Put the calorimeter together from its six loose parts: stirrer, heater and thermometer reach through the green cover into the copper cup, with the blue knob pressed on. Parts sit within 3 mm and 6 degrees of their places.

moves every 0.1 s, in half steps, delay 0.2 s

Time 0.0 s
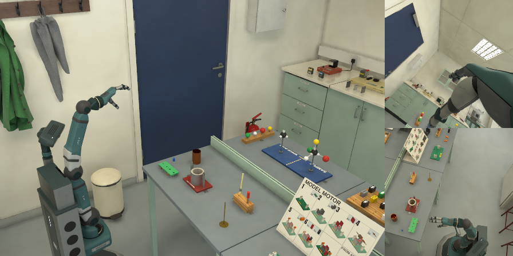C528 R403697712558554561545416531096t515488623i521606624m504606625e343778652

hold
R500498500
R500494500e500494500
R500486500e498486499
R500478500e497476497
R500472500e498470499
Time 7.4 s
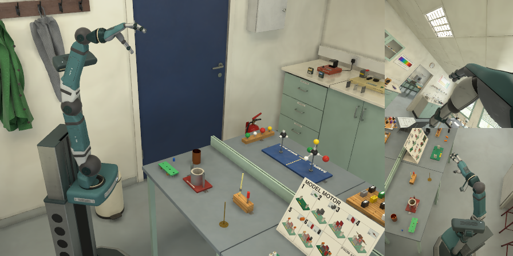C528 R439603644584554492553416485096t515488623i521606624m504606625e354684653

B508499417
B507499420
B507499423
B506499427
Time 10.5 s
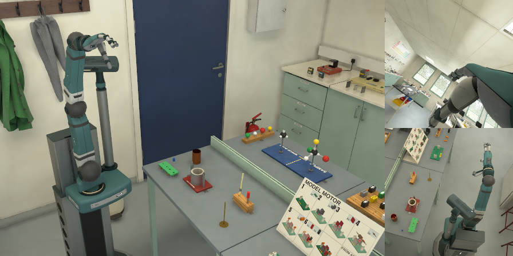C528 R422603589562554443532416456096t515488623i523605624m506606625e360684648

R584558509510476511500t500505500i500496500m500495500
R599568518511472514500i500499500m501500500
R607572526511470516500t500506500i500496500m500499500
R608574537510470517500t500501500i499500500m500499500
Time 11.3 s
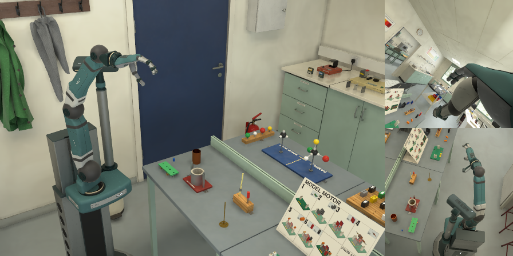C528 R457628598563572472562431463072t515504624i524591625m506592625e359684644

R594570575505472518500
R589572579503472517500
R585574584503474517500
R580578586504474515500
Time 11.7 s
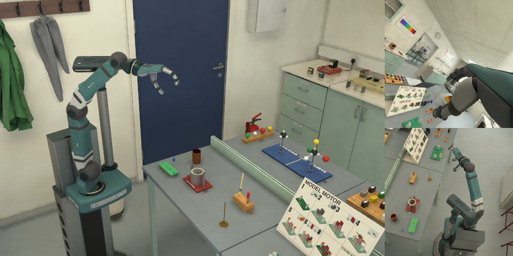C528 R477643611558580486576441474074t515502624i524591625m506591625e364683640

R575580588502476514500
R565584590502476514500
R560586592502478516500
R555590593501478513500
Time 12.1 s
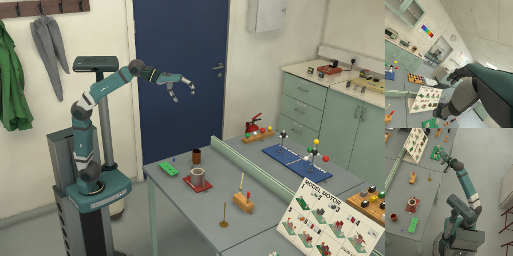C528 R492659628550586497586450487074t515502624i524591625m506591625e370683638

R553592592501480513500
R545596590499480513500
R541598590499480513500
R534600590500482511500
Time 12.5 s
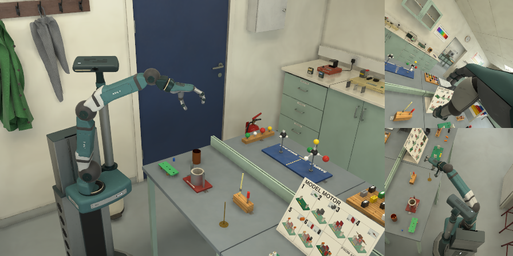C528 R503678645541591503591459499074t515502624i524591625m506591625e375683638

R533602589500482511500
R528602589500482511500
R527602591498484510500
R523600591498484510500
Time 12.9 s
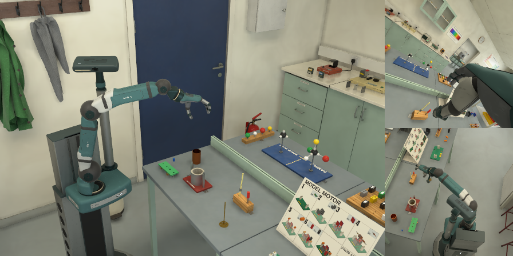C528 R509699663533594506594467512074t515502624i524591625m506591625e381684640

R520600592498484510500
R517598595498484510500
R514598596498484510500
R510598596495484511500
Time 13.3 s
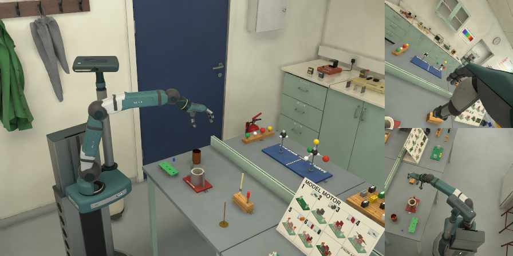C528 R514720681525597508594474523074t515502624i524591625m506591625e389685643

R507598597495484511500
R504596598496484509500
R502596597496484509500
R498596598496484509500
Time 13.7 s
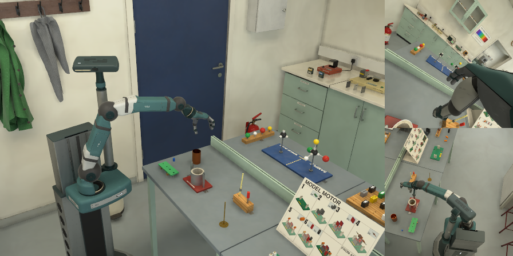C528 R516740700516598507592482535074t515502624i524591625m506591625e399689649

R495596599496484509500
R491596599497484507500
R489594598495484506500
R486594599494484508500
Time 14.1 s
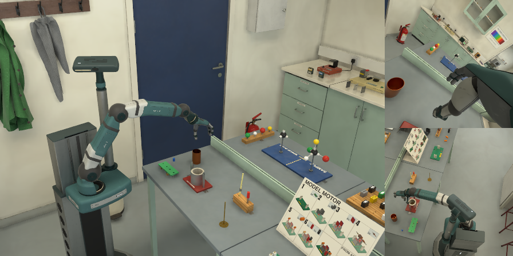C528 R516760719509599505588490546074t515502624i524591625m506591625e409695658

R485590598494484508500
R483582587497486507500
R483566571498490505500
R487546549498492504500
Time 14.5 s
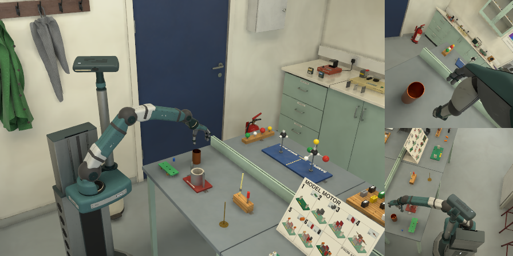C528 R513779739502600501583497556074t515502624i524591625m506591625e417705669

R491528531
R493512515
hold
hold
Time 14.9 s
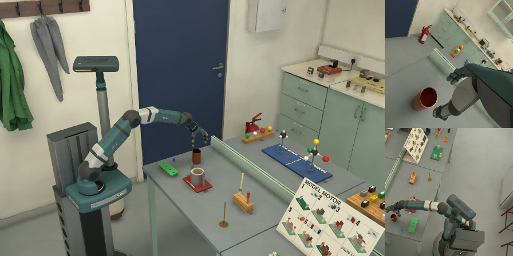C528 R511788748500600500580500560074t515502624i524591625m506591625e421712676

R500498500
hold
hold
hold
R501498498
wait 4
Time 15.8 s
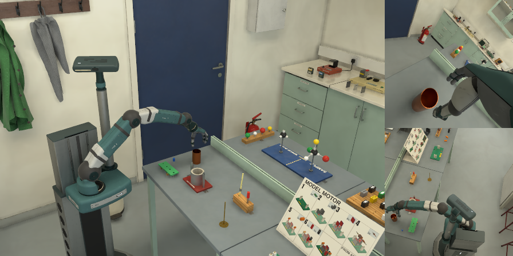C528 R511787748500600500580500560074t515502624i524591625m506591625e421712676

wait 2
R494516504500498500500
R490534507
R487548510500498500500
R487552510500498500500
R488550508
R494544504500498500500
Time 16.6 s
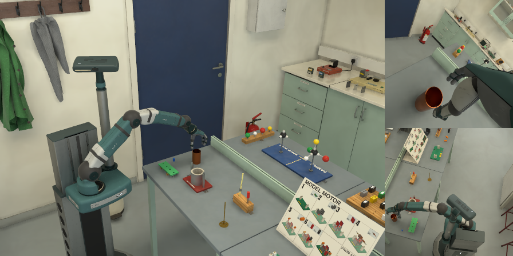C528 R509793749500600500580500560074t515502624i524591625m506591625e421713678

R497532501
R498524499
hold
R500506500
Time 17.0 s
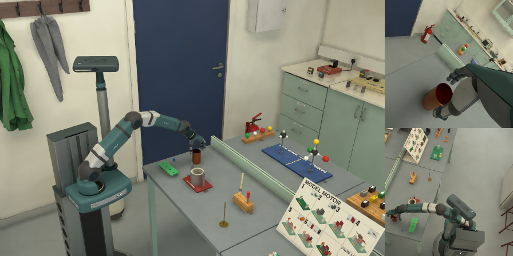C528 R508802750500600500579500561074t515502624i524591625m506591625e423716679

hold
hold
Rt500505500i500495500m500495500
hold
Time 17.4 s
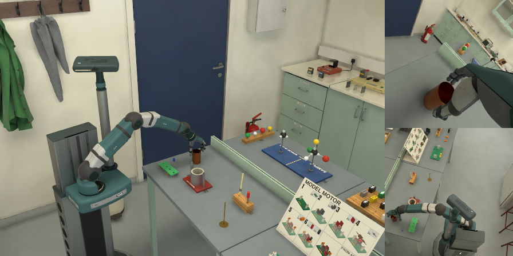C528 R508804750500600500579500561074t515502624i524591625m506591625e423716680

Rt500505500i500495500m500495500
Rt500505500i500495500m500495500
Rt500504500i500495500m500495500
Rt500504500i500495500m500495500
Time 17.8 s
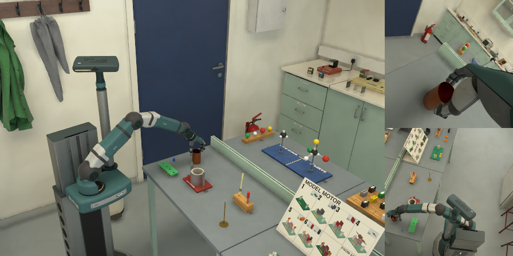C528 R508804750500600500579500561064t515507624i524586625m506586625e423716680

Rt500504500i500495500m500495500
Rt500504500i500495500m500495500
Rt500499500i500495500m500495500
Ri500499500m500498500
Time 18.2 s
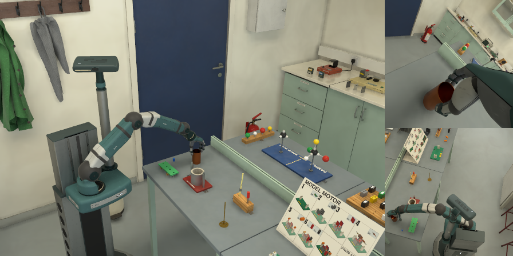C528 R508804750500600500579500561053t515511624i524580625m506580625e423716680

Rt500505500i500499500
Rt500512499i500497500m500497499
R501496498t501516498i500495499m500495498
R502478496i499494499
R501458494t501514498i499492499m500492498
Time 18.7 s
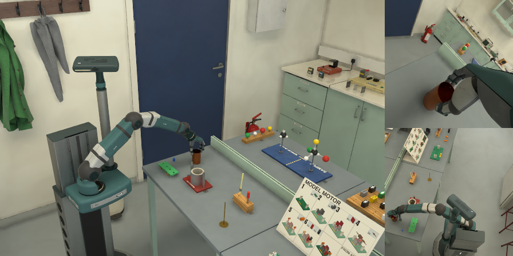C528 R508804750500600500579500561050t515513624i524578626m506578625e423716680

R500452489500502500500
R503456484
R506454476500504500500
R507442464500506500500
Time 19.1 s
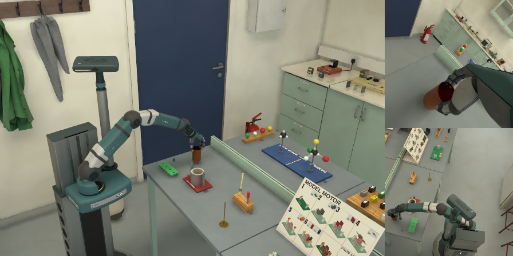C528 R508797748500600500579500561049t515513624i524578625m506578625e422714678

R508424442500508500500
R510412423500512500500
R510410404500514500500
R509420392500516500500
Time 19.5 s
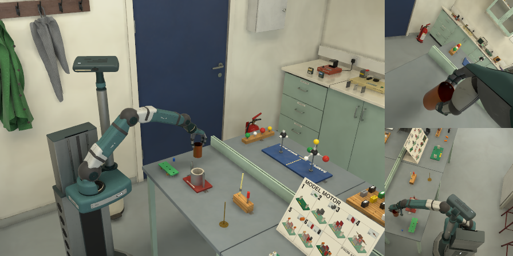C528 R510784740500600500582500557049t515513624i524578625m506578625e419708673

R506442393500516500500
R504464403499514502500
R503482425499512502500
R501492444499508502500
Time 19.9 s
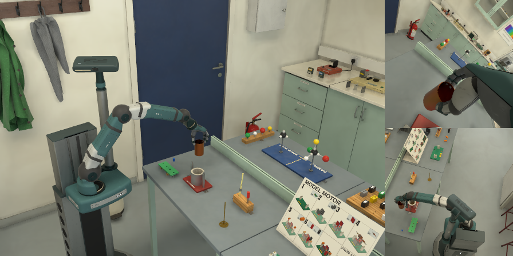C528 R511770719500600501588499547049t515513624i524578625m506578625e412698662

R497500442498508499500
R494506430498510499500
R493518413500514500500
R491530413500514500500
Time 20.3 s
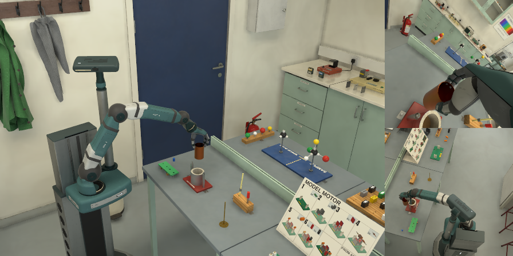C528 R511769707500600500591500541049t515513624i524578625m506578625e408695656

R493538438499510502500
R495534467
R499522487
hold
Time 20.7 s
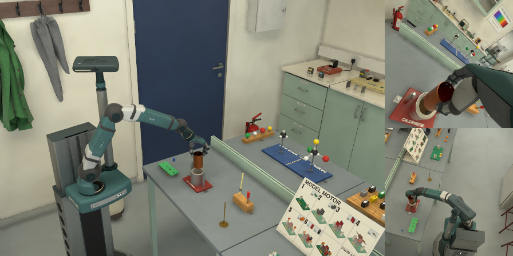C528 R509776693500600500594500534049t515513624i524578625m506578625e405692651

R499500497500500500500
R500498500
hold
hold
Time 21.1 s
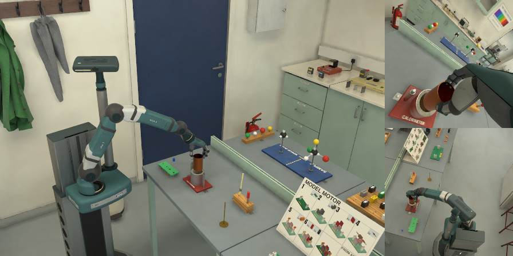C528 R509778692500600500594500534049t515513624i524578625m506578625e406692651

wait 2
R497510501
R495524502
R496530500
R498530499
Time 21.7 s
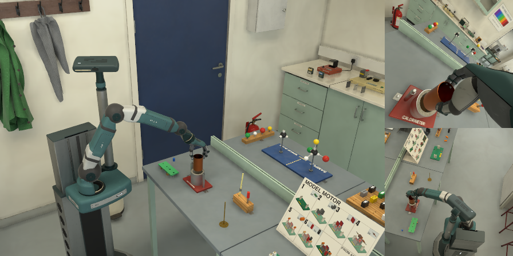C528 R509779692500600500594500534049t515513624i524578625m506578625e406692651

R500542500
R500556500
R500562500
R498558499
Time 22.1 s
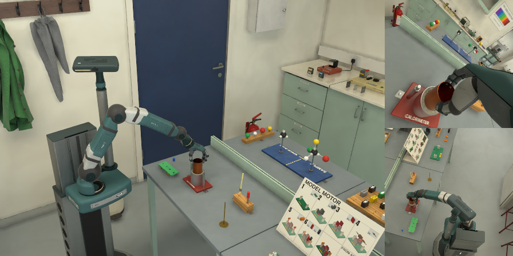C528 R509787692500600500594500534049t515513624i524578625m506578625e408694652

R498544499
R500528500
hold
R498502499
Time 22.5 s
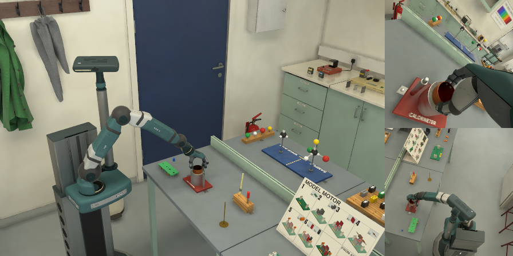C528 R509798692500600500594500534049t515513624i524578625m506578625e413697654

hold
hold
R500500500t500511499i500494499m500495499
Rt500504500i500498500m500498500
Rt500499500i500501500m500501500
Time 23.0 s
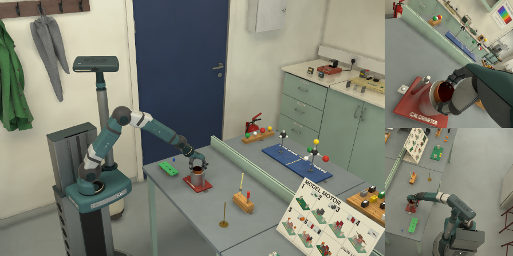C528 R508799692500600500594500534049t515513624i524578625m506578625e414697654

Rt500497500i500503500m500503500
Rt500495500i500505500m500505500
Rt500492500i500510500m500510500
Rt500494500i500508500m500508500
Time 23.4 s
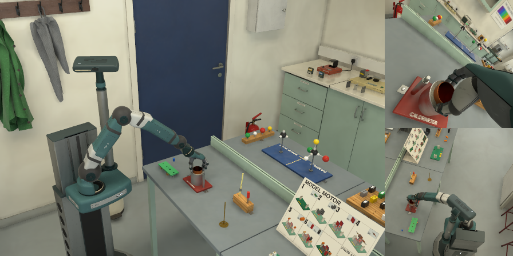C528 R509799692500600500594500534054t515510624i524580625m506580625e414697654

Rt500497500
R500496500
R500476500t500501500
R501456498
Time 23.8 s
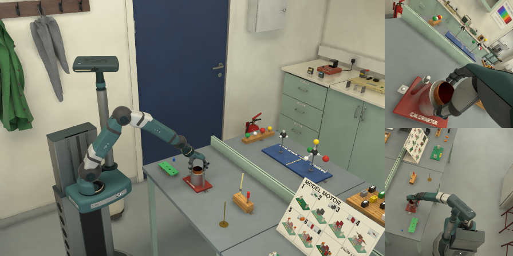C528 R508799692500600500594500534069t515504624i524588625m506588625e414697654

R504450491498496495500
R510458483495494491500
R517470472493490486500
R522482460489488480500
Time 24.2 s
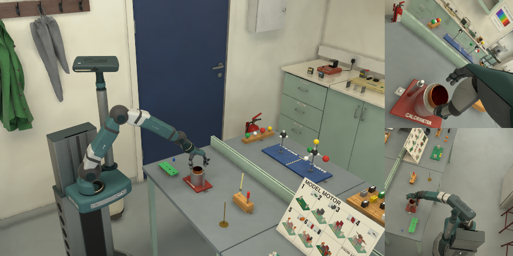C528 R509791691502600499594498535068t515505624i524588625m506588625e411695653

R532488438481482470500
R540490419473478462500
R542494407467478457500
R541498402462480457500
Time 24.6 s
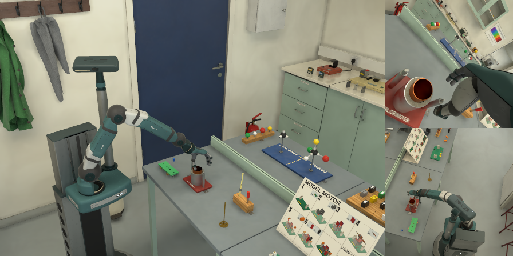C528 R515787681520598490588487545068t515505624i524588625m506588625e409693650

R537502398458482457500
R535504397455486458500
R529508395453490459500
R528508394452494461500
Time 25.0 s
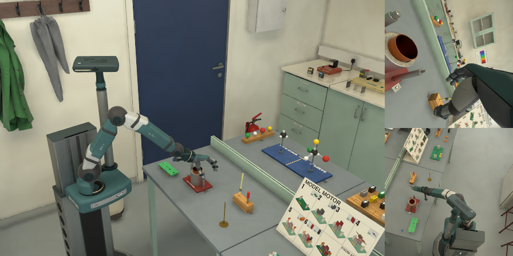C528 R525786661550581470575477562068t515505624i524588625m506588625e410693645

R524508392449496462500
R522508392448500464500
R518510392447504467500
R515514393446506469500
